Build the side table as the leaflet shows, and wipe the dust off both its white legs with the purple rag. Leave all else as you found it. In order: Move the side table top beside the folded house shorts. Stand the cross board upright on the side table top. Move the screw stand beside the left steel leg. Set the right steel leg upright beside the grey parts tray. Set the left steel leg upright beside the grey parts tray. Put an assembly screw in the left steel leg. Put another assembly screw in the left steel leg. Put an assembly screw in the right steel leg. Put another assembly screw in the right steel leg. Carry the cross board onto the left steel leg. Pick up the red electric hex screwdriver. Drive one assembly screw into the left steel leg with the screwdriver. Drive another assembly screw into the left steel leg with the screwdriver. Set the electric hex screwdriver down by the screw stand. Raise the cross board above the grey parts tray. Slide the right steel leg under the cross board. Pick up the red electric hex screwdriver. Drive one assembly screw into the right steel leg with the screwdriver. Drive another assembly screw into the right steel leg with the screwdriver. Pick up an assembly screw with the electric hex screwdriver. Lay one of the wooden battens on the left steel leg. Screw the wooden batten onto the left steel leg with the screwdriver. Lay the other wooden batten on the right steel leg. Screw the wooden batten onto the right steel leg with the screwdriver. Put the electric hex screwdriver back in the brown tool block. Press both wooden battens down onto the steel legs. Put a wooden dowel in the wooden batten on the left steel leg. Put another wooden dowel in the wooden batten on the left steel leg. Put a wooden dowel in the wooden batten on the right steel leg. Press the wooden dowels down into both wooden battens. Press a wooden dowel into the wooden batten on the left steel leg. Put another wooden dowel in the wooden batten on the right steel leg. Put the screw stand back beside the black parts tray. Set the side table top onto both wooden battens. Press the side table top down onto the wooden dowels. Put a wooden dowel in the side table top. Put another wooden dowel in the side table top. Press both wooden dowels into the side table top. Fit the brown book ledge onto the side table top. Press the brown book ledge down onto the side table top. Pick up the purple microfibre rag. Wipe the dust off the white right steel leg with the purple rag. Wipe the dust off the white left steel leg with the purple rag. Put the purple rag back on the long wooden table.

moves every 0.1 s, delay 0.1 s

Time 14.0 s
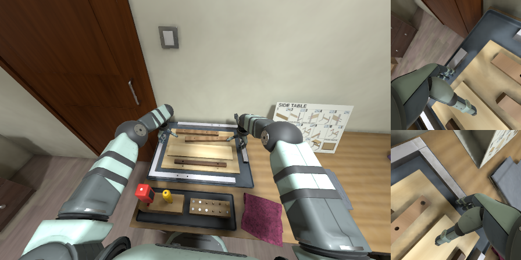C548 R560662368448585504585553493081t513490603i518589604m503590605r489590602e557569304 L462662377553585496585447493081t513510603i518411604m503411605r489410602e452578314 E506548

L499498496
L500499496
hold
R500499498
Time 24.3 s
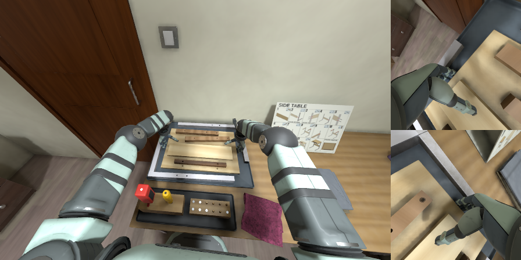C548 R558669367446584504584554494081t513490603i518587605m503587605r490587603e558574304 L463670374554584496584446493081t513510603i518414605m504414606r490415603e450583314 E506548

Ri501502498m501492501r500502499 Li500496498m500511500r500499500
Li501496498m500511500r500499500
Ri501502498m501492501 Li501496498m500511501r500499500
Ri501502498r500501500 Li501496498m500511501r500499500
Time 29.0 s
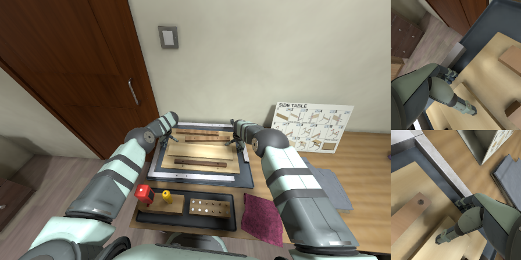C548 R559670367455589505589546491073t513492604i518578607m504577605r490575603e553576304 L461670375545589498589455495073t513510603i518427608m503423606r490426605e457585313 E506548

Ri499491501m500480496r500494500 Li500507500m500514499r500504500
Ri500495501m500481497r500508500 Li500503500m500513499r499487499
Ri500497500m500482497r500515499 Li499500500m500511499r499482498
Ri500498500m500484498r500515499 Li500498500m500509500r500483497
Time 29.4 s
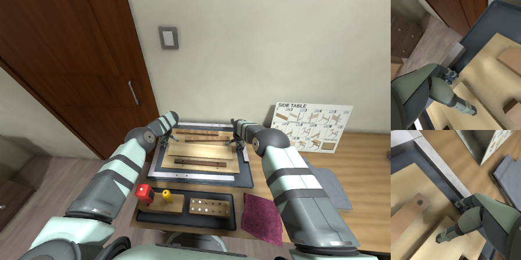C548 R559670368455589505588546491072t513493604i518577607m504578606r490577603e553576305 L462670375545589498589455494075t513510603i518425608m504420606r490419604e457585314 E506548

Ri500499500m500485498 Li500496499m500509500r500491498
Ri500501500m500486499 Li500494499m500508501
Ri500502499m500487499 Li499492498m500508501
Ri500503499m500488499 Li499491498m499507501
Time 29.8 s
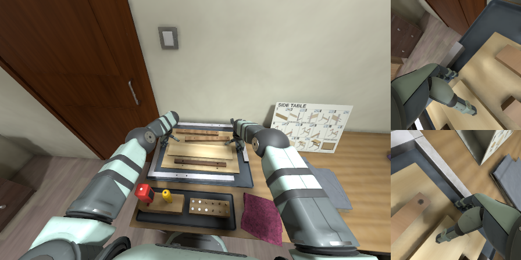C548 R559670368454589505588546491075t513493604i518580607m504580605r490586602e553576305 L463670375546589498589454494079t513510603i518421607m504416606r490410602e457585314 E506548

Ri500502499m500488500 Li500490497m499507501
R490501499i500503499m499489500r500501500 Lt500498501i500493498m499509500r500502500
R491496499500499505500t500498500i500505498m499491501r500502500 L501499496499501495500i500493498m499508500
R493491498500498507500i500506498m500492501r500502500 L500493496499501492500i500498499m499507500
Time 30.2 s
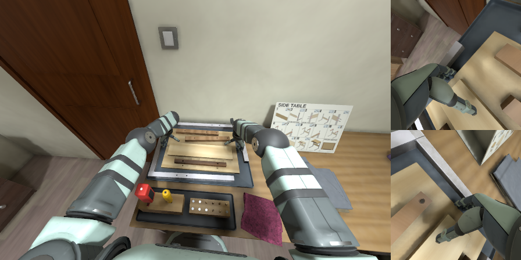C548 R558669368454588505588547491077t513493604i517582606m503582605r490586602e553576305 L463670375546589497588454494081t513510603i517412605m504415606r490411603e457585314 E506548

R496486498501498508500i500506498m500491501 L498488496499501492500i500501500
R498483497501498508500m500490500 L497485495499501492500m499506501
R502488497i500504499m500506500 L496489496m500497500
Rm500511499 L499495497500500498500m500492499
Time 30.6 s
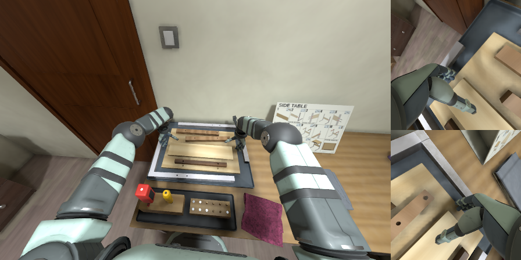C548 R558663368445583504583555494078t513491604i517586605m503577606r490588602e558569304 L463665374555583495583444494078t513508604i517416606m503420606r490412602e449579315 E506548

Rm500511499 Lm501492499
R501500499
hold
hold
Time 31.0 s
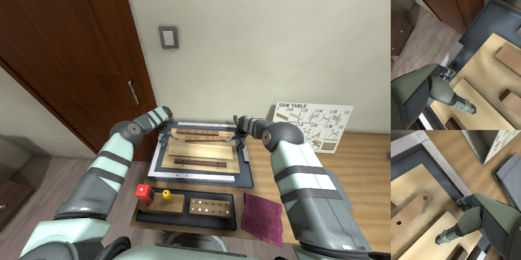C548 R558664367445583504583555494081t513491604i517588605m503587605r490588602e558569304 L463665374556583495583444493081t513508604i517416606m504413605r490412602e448579314 E506548

R504502498500500498500t500499500i500501500m500502500r500502500 L498502498501500502500t500502499i501495498m500498500r500498500
R507504497500501497500t500498500 L496504499501500504500
R505503497m500502500
hold
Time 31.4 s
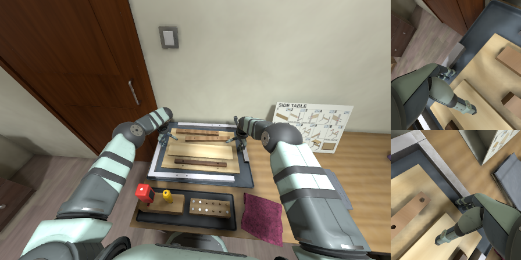C548 R559665367447585505584553493081t513490603i517588605m503589605r489590602e558570304 L462666375553585496584447493081t513510603i518415605m504411605r490410602e450580314 E506548

Li500496499
hold
R500499499
hold
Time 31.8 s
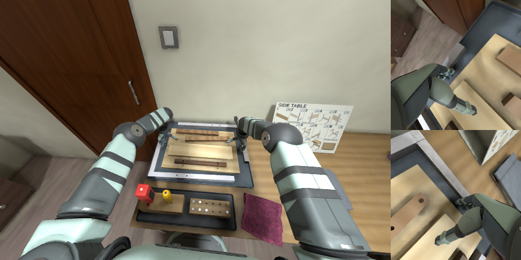C548 R560665367447585505584553493081t513489603i517588605m503590605r489590602e558570304 L462666375553585496584447493081t513510603i518411604m504411605r490410602e450580314 E506548

hold
hold
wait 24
R499506498 L501505499
R498512499500500499500 L502511501
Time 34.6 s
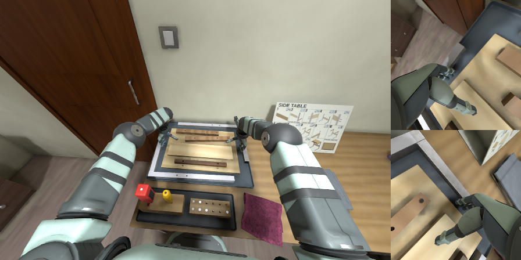C548 R560666367447585505584553493081t513489603i517588605m503590605r489590602e558571304 L462667375553585496584447493081t513510603i518411604m504411605r490410602e451581314 E506548

R498513499 L503512500
R499510499 L502509498
R500505498 L500505497
hold
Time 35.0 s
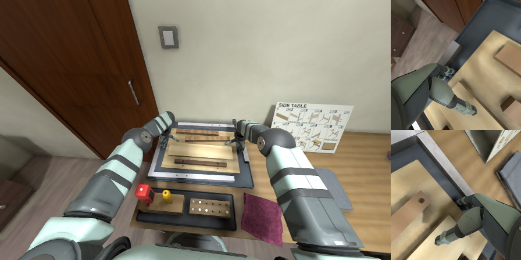C548 R559671367448585504585552493081t513489603i517588605m503589605r489590602e557576304 L463672376553585496584447493081t513510603i518411604m504411605r490410602e454586313 E506548

Lm500499500
hold
Lm500498500
hold
Lm499497500
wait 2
R499499499 L501500496
R497499499 L502500496
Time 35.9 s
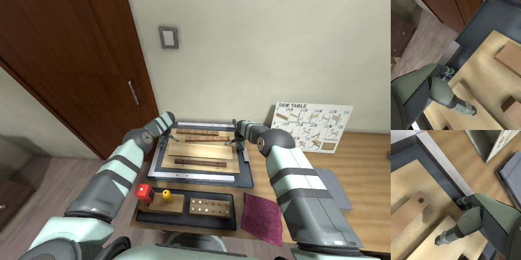C548 R559671367448585504585552493081t513489603i517588605m503589605r489590602e557576304 L463671376553585496585447493081t513510603i518411604m503411606r490410602e455586314 E506548

R495499499 L504500496m499497499
R493499499 L507500496
R491499499i500501500 L509500496
R490500499 L509501496
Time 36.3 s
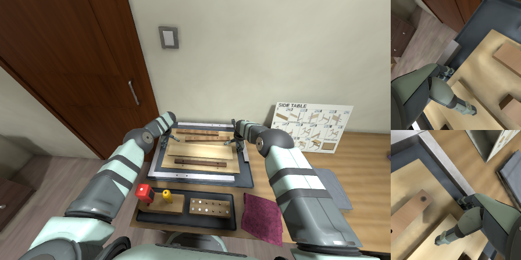C548 R557671368448585505585552493081t513489603i518590604m503591605r489590602e556576304 L464671376552585496585448493081t513510603i518409603m503407604r490409602e456586313 E506548

R488500499r500499500 L511501496m500502501r500502500
R487500499i500496502m501495501 L512501496i500505502m501504502
R486501499i500493503m500492502r500495501 L514501495i500507503m501506502r500505501
R486501499i500491503m500490502r500493502 L514501495i500509504m501509503r500507502
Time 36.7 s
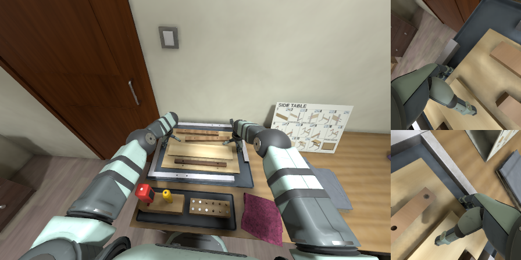C548 R556671368450586505586551492081t513489603i518596601m503597603r489595600e554576305 L466671376551586496586449494081t513510603i518405602m503403603r489405600e458587313 E506548

R486501499i500489504m500488503r500491503 L514501496i499511504m501511503r500509503
R486500499i500487505m500486503r500490503 Li499513505m501513503r500511503
Ri500485506m500484504r500488504 Li499515506m501515504r500512504
Ri500484506m500482504r500487504 Li499517506m501517504r500513504
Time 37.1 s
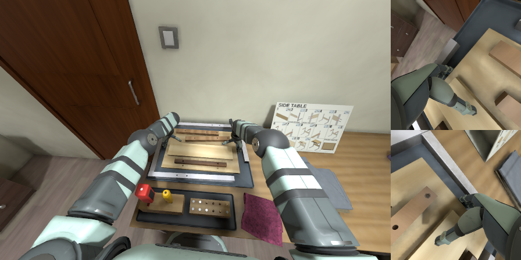C548 R555671368451587505586550492081t513489603i518597601m503598603r489596600e554576304 L466671376550587497586450494081t513510603i518404601m503402603r489404600e459587313 E506548

Ri500482506m500481504r500486504 Li500518506m501518504r500514504
Ri500482506m500480503r500486504 Li500518506m501518503r500514504
R485500499i500481506m500479503r500485504 L515501495i500518506m501519503r500514504
Ri500481506m500479503r500485504 Li499519505m501519502r501514504
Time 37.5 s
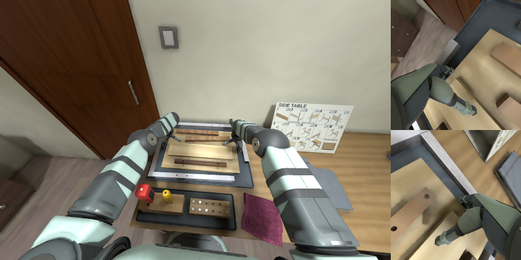C548 R556671368451587505587549492081t513489603i518594602m503595604r489594601e554576304 L465671375549587497587451494081t513510603i518407603m503405604r489407601e458587313 E506548

Ri500480506m500478503r500485504 Lm501519502r501514503
Ri500480505m500478502r500485504 L517499495i499519505m501520502r501514503
R483498499i500480505m500478502r500485504 L517498495i500520505m501520502r500515503
R482496499i500480505m500478502 L517496495m501521502
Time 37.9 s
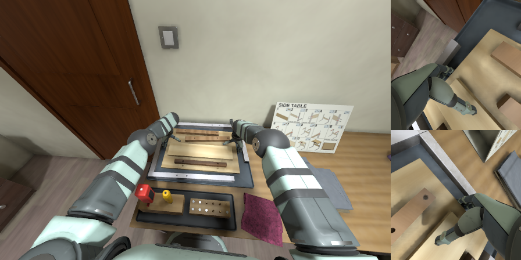C548 R556671367451587505587549491081t513489603i518592603m503593604r489592602e554576304 L465671375549587497587451494081t513510603i518408603m503406604r490408601e458586313 E506548

R482494499m500477502r501485503 L517494495i499521505m501522502r500515503
R482491499i499479505 L517492495i499522505r500516503
R482489500i499478505m500476501r500484503 L517490494m500523502
R482488500r500484503 L517488494i499523505m500524502
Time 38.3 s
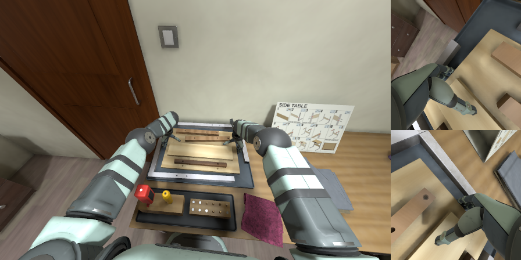C548 R556670366451587504587549491081t513489603i518592603m503593605r490592602e554574303 L465671375549587496587450494081t513510603i518408603m504407604r489408601e457585312 E506548

R482489499i499477505m500475501 L518489494i499524505m500525502r500517503
R482490499m501475501r500484503 L518490494
R482491500i500476505m501474501r501483503 L518492494i499524505m501525501
L518493494i499525505m501526501
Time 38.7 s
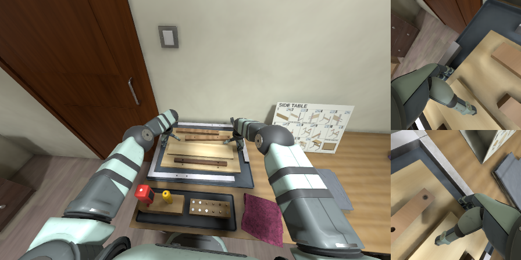C548 R557667366451587505587549491081t513489603i518591603m503592605r489591602e554572303 L465668375549587496587450494081t513510603i518409603m503408605r489409602e456582313 E506548

Ri500475505m500473501 L518494494r501517503
Ri499475505r500483502 Li499525505m501526501
Lm501527501
Ri499475505m500473500
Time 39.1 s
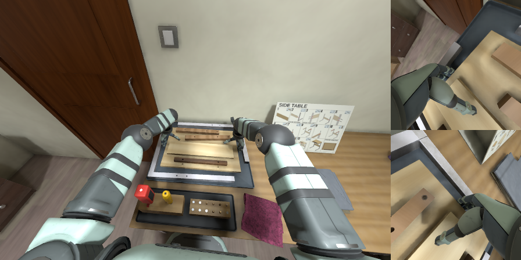C548 R557667367451587505587549491081t513489603i518590604m504591605r490590602e554571303 L465668375549587496587451494081t513510603i518409604m504408605r490410602e455582313 E506548

Rm500473500 Lm500527501r500517503
hold
Lm500527500
Rr500486503 Lm500528500r500516503
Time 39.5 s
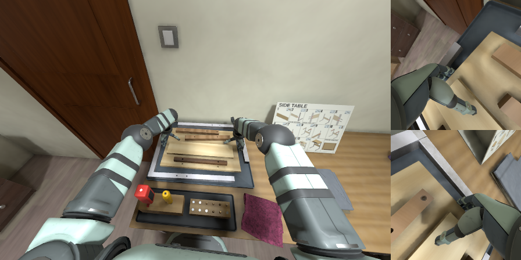C548 R557667367451587505587549491081t513489603i518588604m503590605r490588602e555571303 L464668375549587496587451494081t513510603i518410604m503409605r490410602e455582313 E506548

Rr500487503
Ri499477504 Lm501528500
hold
Rr500488502
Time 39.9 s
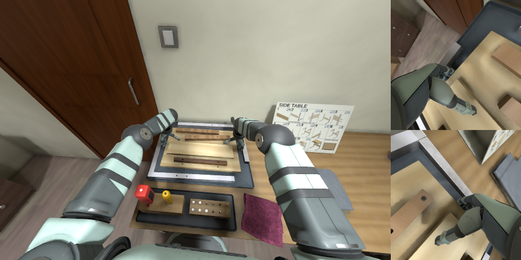C548 R557667367451587505587549491081t513489603i518589604m503590605r489589603e554571303 L464668375549587496587451494081t513510603i518410604m503409605r489410602e455582313 E506548

Ri499477504 Lm501528500
Lm501529500
hold
Rr500488502 Lr500515503
Rr500489502
Ri500477504 Lm500529499
hold
Rr501489502
Ri499477504 Lr500514503
Rr501490502 Lm501529499
hold
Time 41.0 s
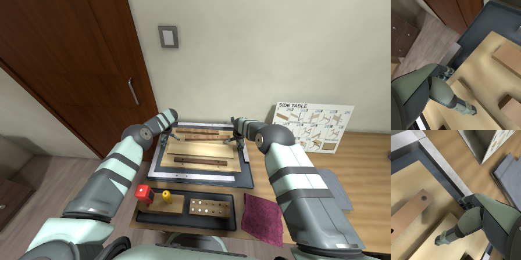C548 R557667367451587505587549491081t513489603i518589604m503590605r490589602e554571303 L464668375549587496587451494081t513510603i518411604m503410605r489411603e455582313 E506548

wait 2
Rm501474499r500490502
Lr500513502
Li498523504m501530499
Rr500490502
hold
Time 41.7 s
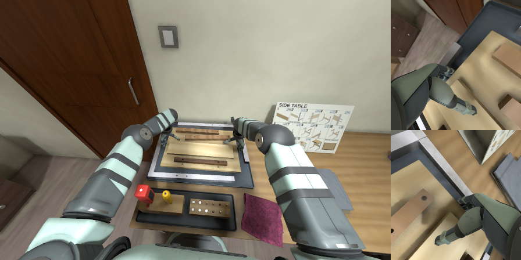C548 R557667367451587505587549491081t513489603i518590604m504591605r490590602e554571303 L464668375549587496587451494081t513510603i517411604m503410605r489411602e455582313 E506548

Rr500490503
Rm500473499 Lr501512502
hold
Rm500472500r500490502 Li499523504
Lr500511502
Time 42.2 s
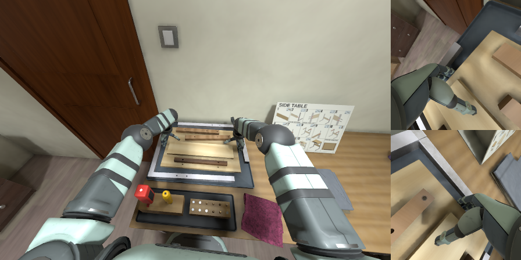C548 R557667367451587505587549491081t513489603i518590604m503591605r489590603e554571303 L464668375549587497587451494081t513510603i517411604m503410605r490411602e455582313 E506548

R480494499 Li499522504
R480493499i500476505 L519493494
R480490499m501471500 L519490493e507501499
R481487499 L518487493
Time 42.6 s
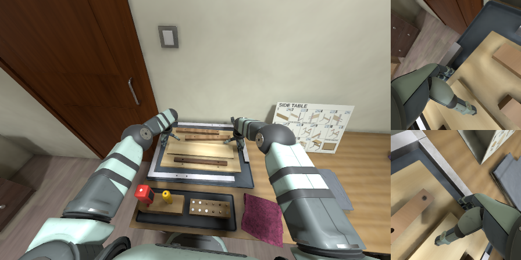C548 R557666366451587505587549491081t513489603i518590604m503591605r489590602e555570303 L464667374549587497587451494081t513510603i518411604m504410605r490411602e455581313 E506548

R481483497i499476504 L519483492r500510502
R480480495i499476504 L519480490
R480480492m500472499 L518481486
R479483490 L517484483
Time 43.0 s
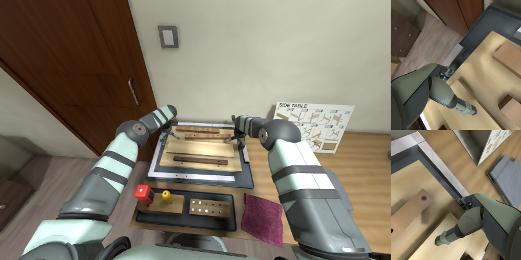C548 R557661365451587505587549491081t513489603i518589604m504590605r490589602e555563302 L464662373549587496587451494081t513510603i518411604m504410605r490411602e449575313 E506548

R479486487 L518486481
R480488485r500492501 L518487480
R480490484 L519488481i499521504r500509502
R480491486 L519489483
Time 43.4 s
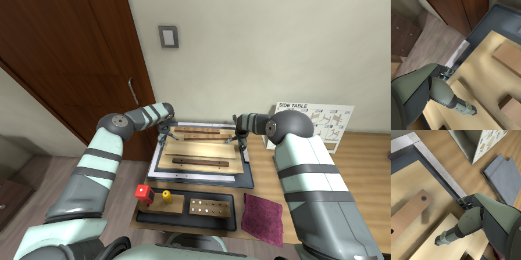C548 R557657360451587505587549491081t513489603i518589604m504590605r490589602e556557301 L464658367549587496587451494081t513510603i518411604m504410605r490411602e442570313 E506548

R480492491 L519491487
R480494495m500472499 L519493492
R481496498
Rr500493502 L520493498r500509502
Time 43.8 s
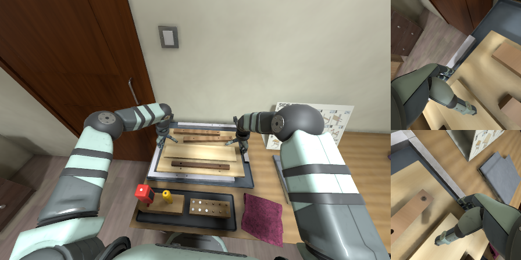C548 R556656356451587505587549491081t513489603i518589604m504590605r490589602e556552300 L463657363549587496587451494081t513510603i518411604m504410605r490411602e437568312 E506548

hold
Ri499477504 Lm500530498r500508502
R481495500
hold
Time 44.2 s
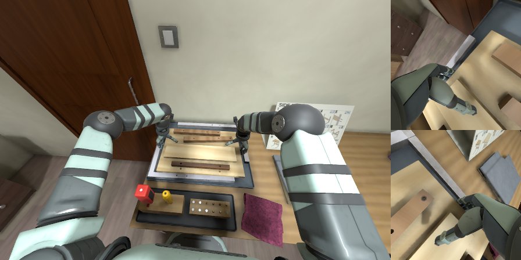C548 R556656355451587505587549491081t513489603i518589604m504590605r490590602e556552299 L463657363549587496587451494081t513510603i518411604m503410605r489411602e437567312 E506548

hold
Li499521504
hold
Rm500471499 Li500520504
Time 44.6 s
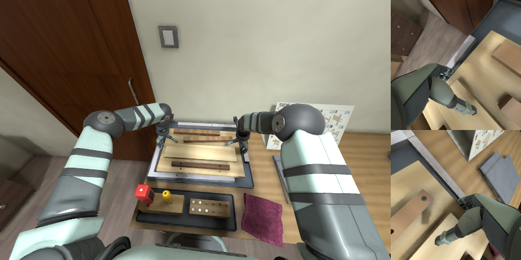C548 R556656355451587505587549491081t513489603i518589604m503590605r490590602e556552299 L463657363549587496587451494081t513510603i517410604m503410605r489410602e437567312 E506548

Rr500493502 Lm501531498r501508501
hold
Lm501531499r500507501
Lr500507502
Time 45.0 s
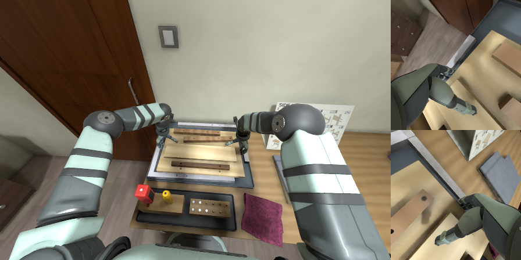C548 R556656355451587505587549491081t513489603i518589604m503590605r490590602e556552299 L463657363549587496587451494081t513510603i518410604m503410605r490411602e437567312 E506548

Rr500494502
Li499519504
Ri499477504
Lr500507502
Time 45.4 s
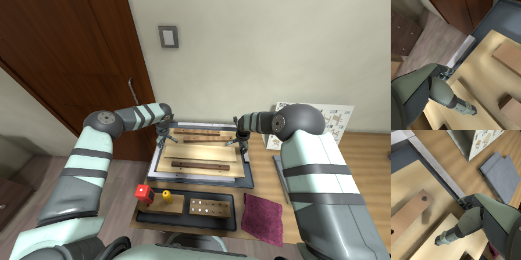C548 R556656355451587505587549491081t513489603i518589604m503590605r489590603e556552299 L463657363549587496587451494081t513510603i518410604m504410605r490410602e437567312 E506548

hold
hold
Li499519504
hold
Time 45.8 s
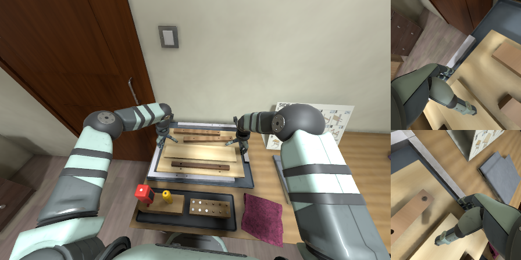C548 R556656355451587505587549491081t513489603i518589604m503590605r489590603e556552299 L463657363549587496587451494081t513510603i518410604m504410605r490410602e437567312 E506548

Li498518504
Rr500494501 Lm500532498
hold
Li499518504
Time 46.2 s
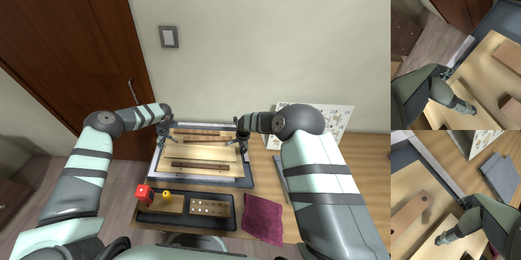C548 R556656355451587505587549491081t513489603i518589604m503590605r489590602e556552299 L463657363549587496587451494081t513510603i517410604m503410605r489410602e437567312 E506548

hold
Li499517504m501533498
hold
hold
Li500517504
hold
Rm500470499 Lr500507501
Li499516503
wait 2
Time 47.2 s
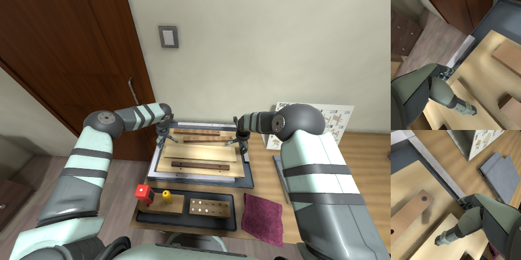C548 R556656355451587505587549491081t513489603i517589604m503590605r489590602e556552299 L463657363549587496587451494081t513510603i518410604m503409605r489410602e437567312 E506548

Lr500507502
hold
hold
Rm501470499 Li499516504
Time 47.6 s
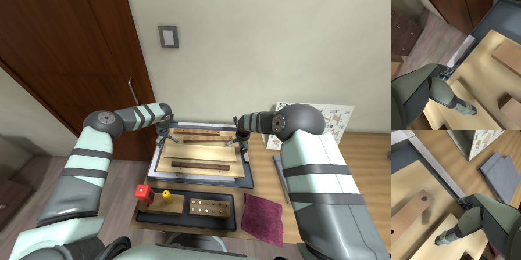C548 R556656355451587505587549491081t513489603i518589604m503590605r489590602e556552299 L463657363549587496587451494081t513510603i518409603m503409605r489410602e437567312 E506548

hold
Rr501495501
Lr500508502
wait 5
Rr500495501
B499498500
B499497500
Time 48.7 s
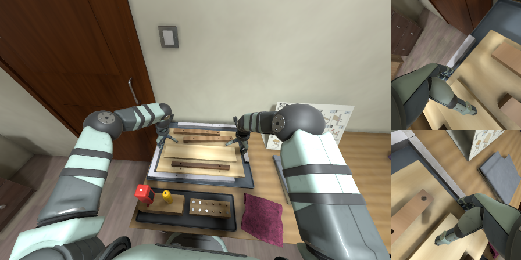C548 R556656355451587505587549491081t513489603i518589604m504590605r490590602e557552299 L464657363549587496587451494081t513510603i518409603m503409605r489410602e437567312 E506548

Rm500470499 Lr500509503 B499496500
Rr499495502 B498495500
B498493500
B498492500
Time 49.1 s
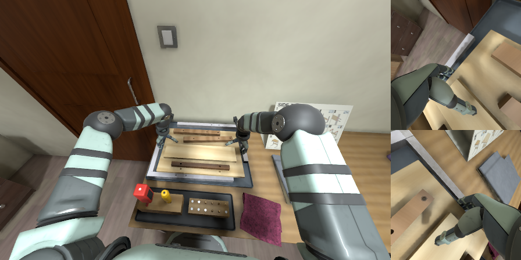C548 R556656355451587505587549491081t513489603i518589604m503590605r490590602e556552299 L464657363549587496587451494081t513510603i518409603m503409605r489409602e437567312 E506548

B497491500
Rr500495501 B497491500
Li500516503r501509502 B497491500
B497491500
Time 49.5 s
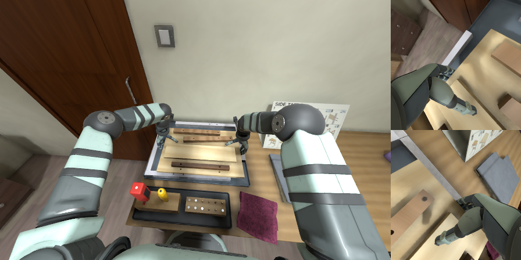C548 R556656355451587505587549491081t513489603i518589604m503590605r489590602e556552299 L463657363549587496587451494081t513510603i518409603m503409605r489409602e437567312 E506548

B496490500
Li499516504r500509501 B497490500
Rr501495501 B497490500
B497491500
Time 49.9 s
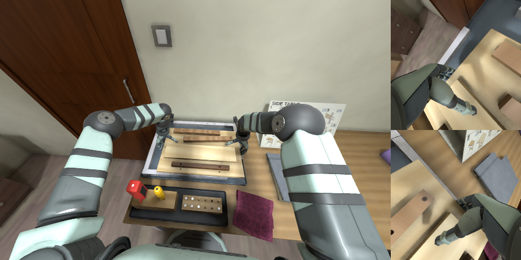C548 R556656355451587505587549491081t513489603i518589604m503590605r489590602e556552299 L464657363549587496587451494081t513510603i518409603m504409605r490410602e437567312 E506548

Lr500509502 B497492500
B498493500
B498493500
Rr500496501 B498494500
